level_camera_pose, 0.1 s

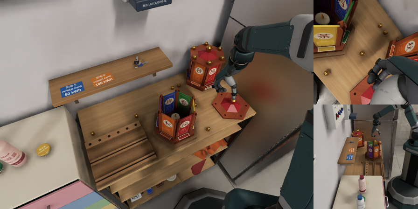R 282 552 457, 34 82 -46, -45 57 69, 32, tips 15 25 125, 23 71 98, 5 73 103. Base. Camera 730, -1 80 60, 100 1 0
R570638364534582454455557569032t500500500i500500500m500500500 B500500500

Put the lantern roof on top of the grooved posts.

R577644369521583449474555579032m500501500
